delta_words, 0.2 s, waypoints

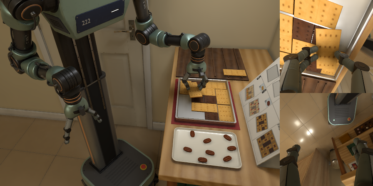R -261 630 585, 0 100 0, 67 0 74, 126, tips 0 -75 146, 12 74 147, -12 74 147. L 226 667 865, 0 100 0, -100 0 -6, 39, tips 0 29 146, 12 -28 146, -12 -28 146. Base. Camera 728, -4 62 78, 100 6 0

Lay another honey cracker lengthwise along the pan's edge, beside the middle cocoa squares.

R right 1 tipaway 0t500500500i500500500m500500500 L right 1 cw 1 close 15t500494499i500504499m500504499 B460522388
